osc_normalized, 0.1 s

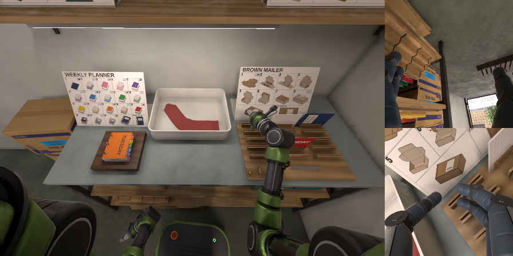R 646 -256 944, 77 -18 -61, -46 -82 -34, 20, tips 0 -19 146, 12 18 146, -12 19 146. L 159 365 460, 9 49 -87, -89 44 16, 126, tips 0 75 145, 12 -74 147, -12 -74 147. Base. Head 6 53. Camera 106 7 1522, 60 6 -80, 10 -100 0

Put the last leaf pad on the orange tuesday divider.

[0.043, -0.131, 0.010, 0.075, 0.098, -0.101, 0.67, 0.000, 0.000, 0.000, 0.000, 0.000, 0.000, 0.000, 0.000, 0.000, 0.000, 0.000, 0.000, 0.000, 0.000, 0.000, -1.00, 0.000, 0.000, 0.000, 0.000, 0.000, 0.000, 0.000, 0.000, 0.000, 0.000, 0.000, 0.000, 0.000, 0.000]
